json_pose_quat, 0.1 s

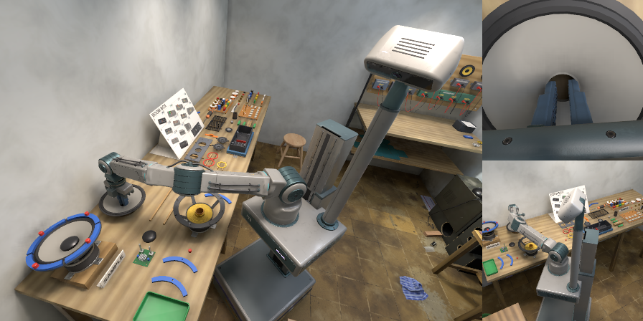R 587 -442 35, 1 0 -100, -49 87 0, 13. Base. Camera 630 359 848, -52 -60 -62, -80 59 10
{"arm": {"position": [0.587, -0.442, 0.035], "rotation": [0.005, -0.254, 0.967, -0.001], "gripper": 0.013}, "base": [0.000, 0.000, 0.000]}

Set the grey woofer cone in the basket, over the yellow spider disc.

{"arm": {"position": [0.573, -0.424, 0.077], "gripper": 0.019}}
